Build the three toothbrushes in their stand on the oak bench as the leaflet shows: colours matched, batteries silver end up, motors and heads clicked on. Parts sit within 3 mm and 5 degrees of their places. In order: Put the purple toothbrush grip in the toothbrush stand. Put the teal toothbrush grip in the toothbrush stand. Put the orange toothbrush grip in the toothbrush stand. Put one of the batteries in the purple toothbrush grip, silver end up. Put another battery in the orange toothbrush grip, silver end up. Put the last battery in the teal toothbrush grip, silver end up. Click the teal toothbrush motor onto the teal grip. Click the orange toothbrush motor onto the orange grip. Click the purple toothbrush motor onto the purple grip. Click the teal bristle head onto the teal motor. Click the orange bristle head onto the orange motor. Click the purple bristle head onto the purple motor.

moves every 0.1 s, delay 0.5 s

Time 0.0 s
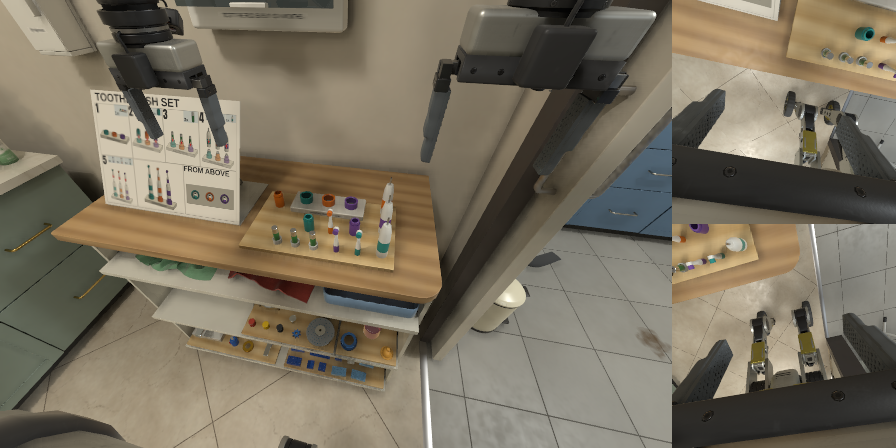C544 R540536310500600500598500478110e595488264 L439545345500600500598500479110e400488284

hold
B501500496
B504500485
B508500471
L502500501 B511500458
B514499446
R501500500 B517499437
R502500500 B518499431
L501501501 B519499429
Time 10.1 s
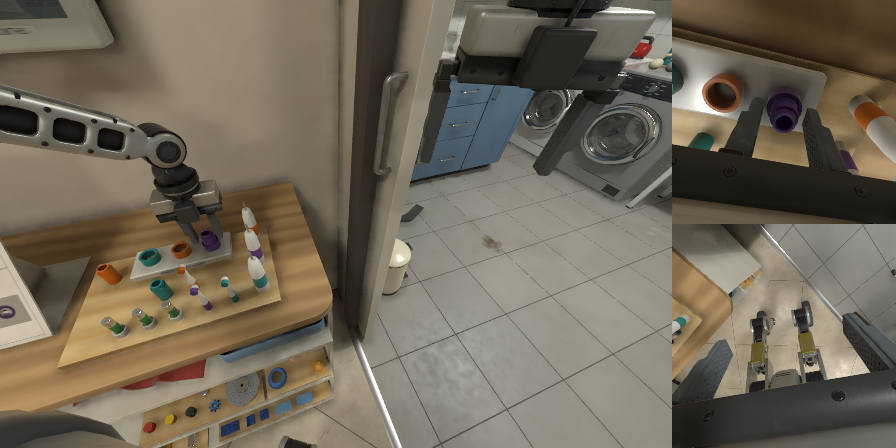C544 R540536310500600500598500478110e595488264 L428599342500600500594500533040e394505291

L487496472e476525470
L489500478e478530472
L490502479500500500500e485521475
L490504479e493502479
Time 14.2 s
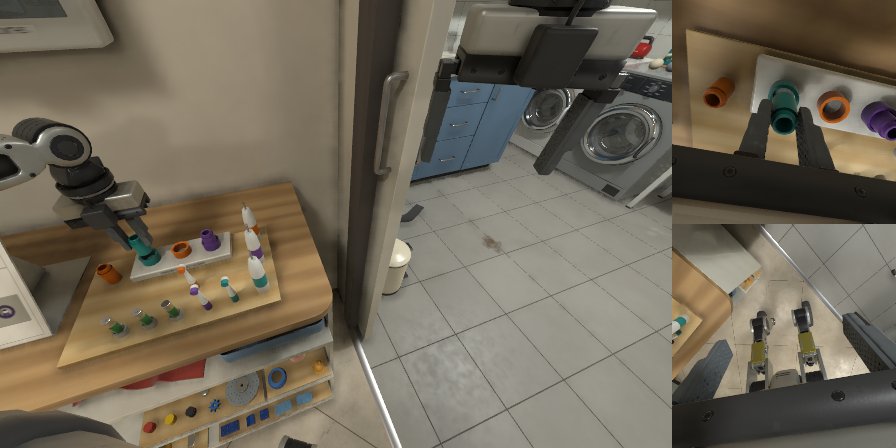C544 R540536310500600500598500478110e595488264 L399595331500600500594500533025e374534264

L500508500
L500510499
L500509499
L500507500
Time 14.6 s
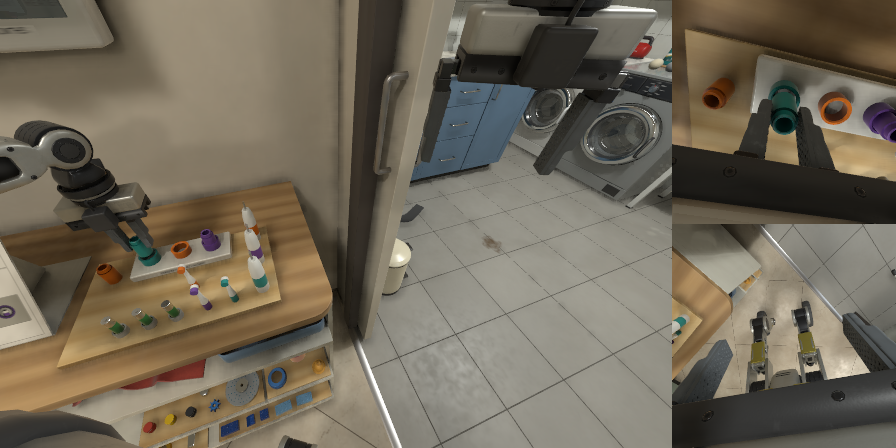C544 R540536310500600500598500478110e595488264 L399597331500600500594500533025e374535264

hold
L500501500
hold
hold
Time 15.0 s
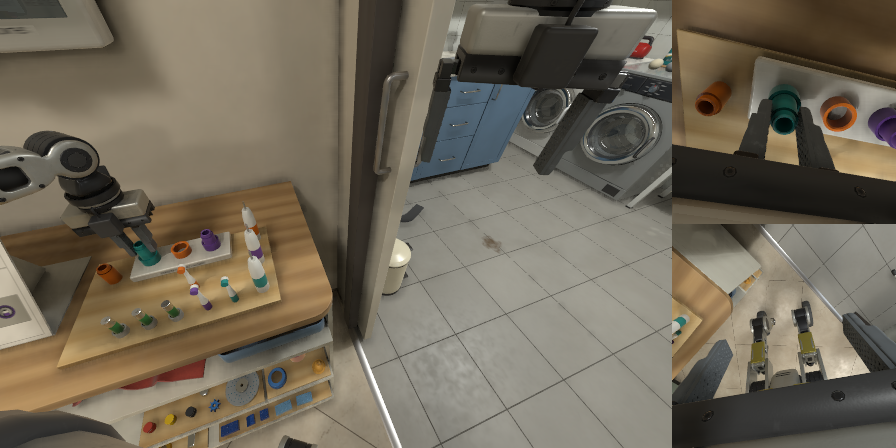C544 R540536310500600500598500478110e595488264 L399600331500600500594500533025e374536264

L500501500500500500515
hold
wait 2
L500493500500498500500
L500481500500494500500
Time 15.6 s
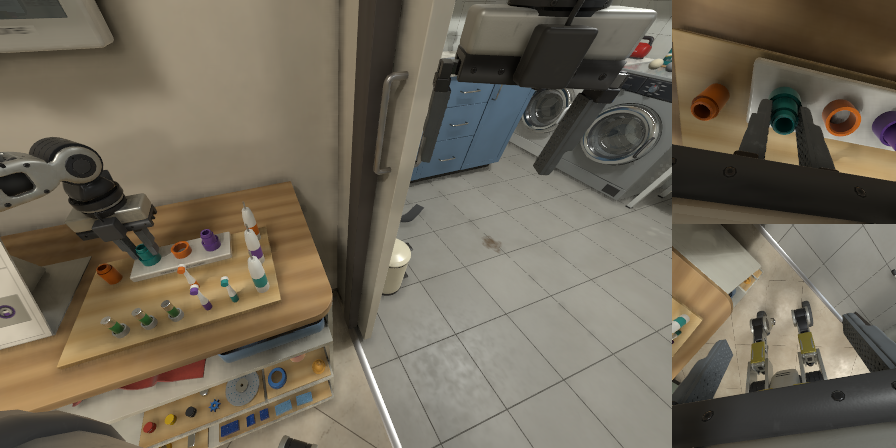C544 R540536310500600500598500478110e595488264 L399602331500600500594500533025e374537264

L495475498500489500500
L488479493500485500503
L478489487500483500500
L467498481500482500500
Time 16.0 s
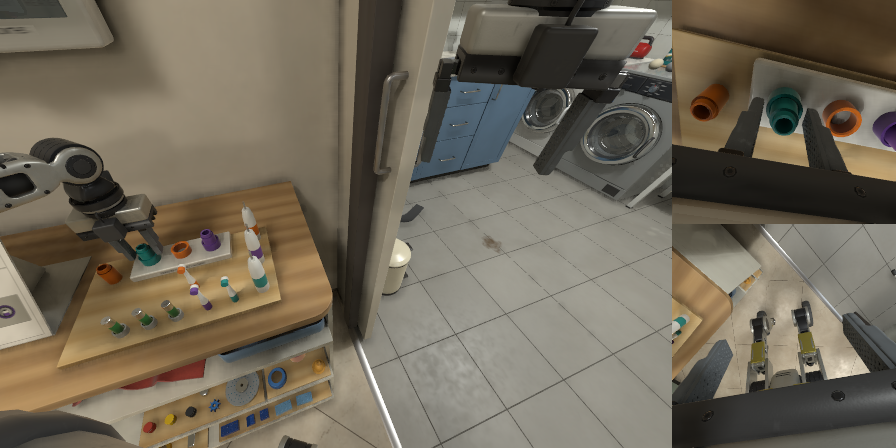C544 R540536310500600500598500478110e595488264 L399602331500600500594500533040e374537264

L466506481500484499500
L475512486500490499500
L487512492500495500500
L495506497
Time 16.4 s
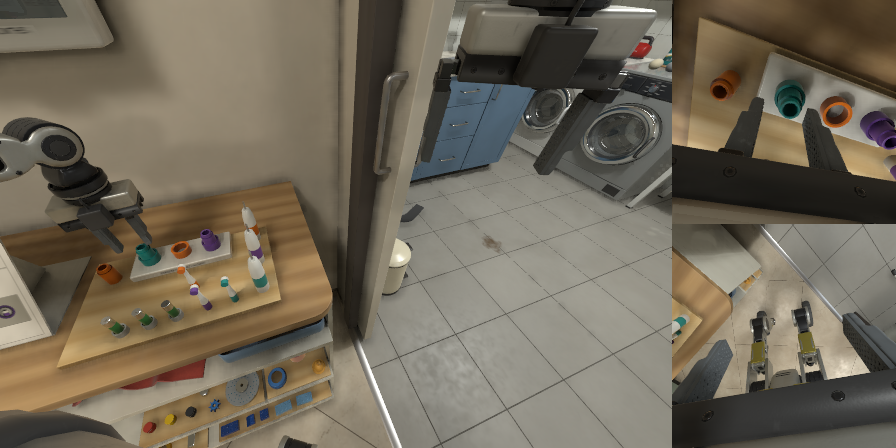C544 R540536310500600500598500478110e595488264 L396594330500600500588500547043e374523263

hold
hold
L500511500
L500521500
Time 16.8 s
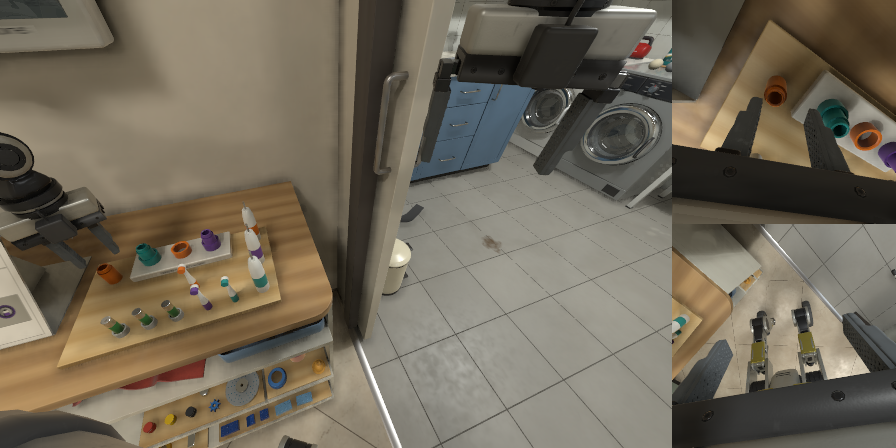C544 R540536310500600500598500478110e595488264 L384596323501600501575499566043e376509258

L500522500
L500517500
L500510500
hold
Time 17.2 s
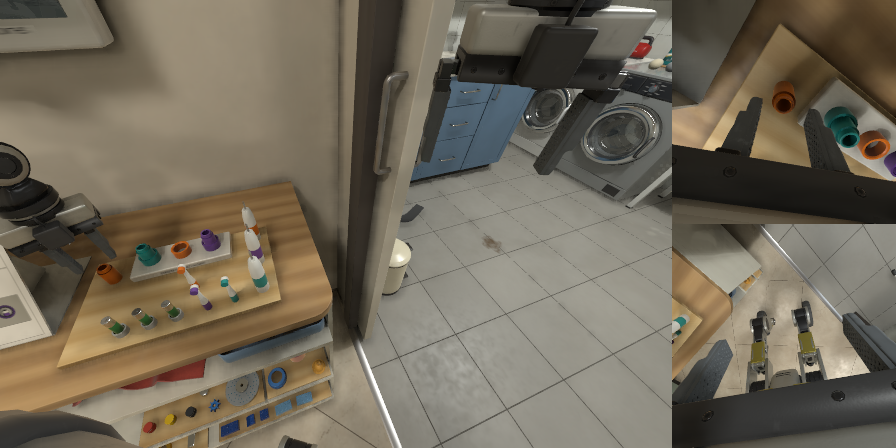C544 R540536310500600500598500478110e595488264 L382597322500600501574500567043e376508258

hold
L500500500500500500460
L500500500500500500460
L500500500500500500460
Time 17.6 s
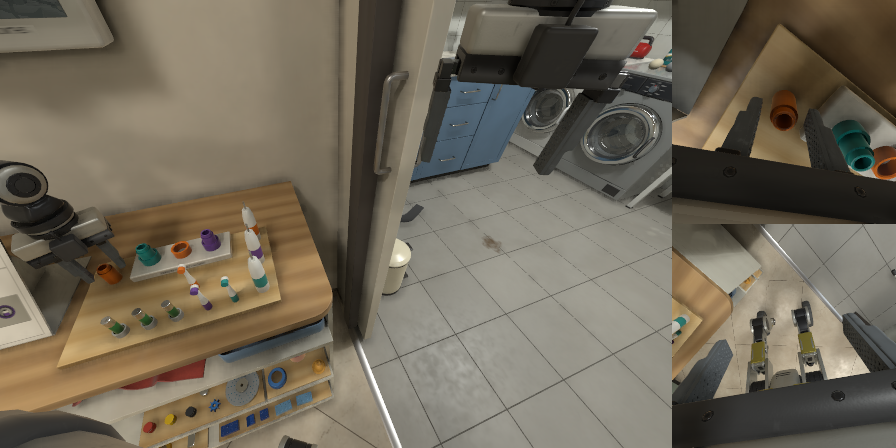C544 R540536310500600500598500478110e595488264 L382606322500600500574500567043e374515260

hold
L500498500
L501487500
L504474502500501500500
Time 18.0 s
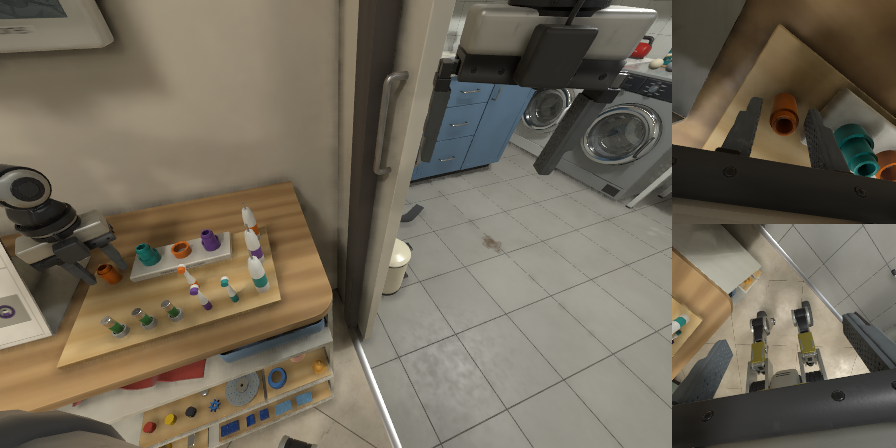C544 R540536310500600500598500478110e595488264 L382607322500600500574500567027e374515260

L510466505500503500500
L518464508499506500500
L526466512499510500500e501499504
L534472516500514500500
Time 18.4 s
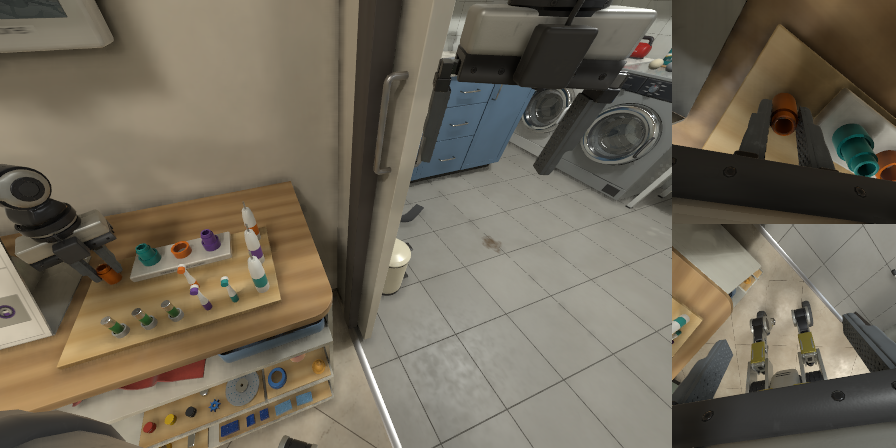C544 R540536310500600500598500478110e595488264 L382606322500600500574500567025e374514260

L533484516500514500500
L528493513500512499500e500520516
L524497512500511499500e506497517
L527505514500510500500e515476526
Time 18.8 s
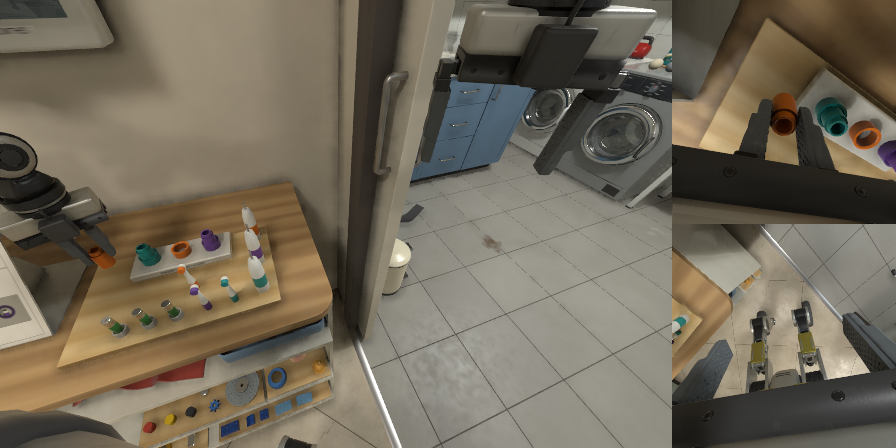C544 R540536310500600500598500478110e595488264 L386593324500600500578500563025e375509258

L532517516501510500500e521475533
L526525513501507499500
L514525507501503499500
L505517503
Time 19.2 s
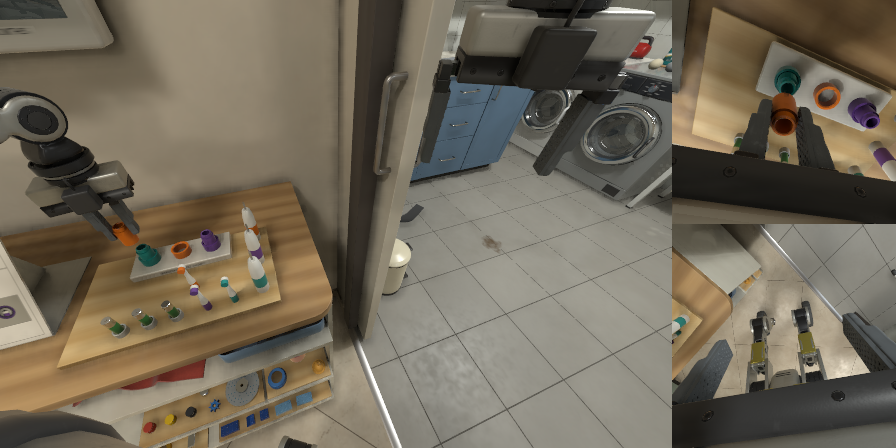C544 R540536310500600500598500478110e595488264 L400585330500600500588500547025e375516264

hold
hold
L500500500
hold
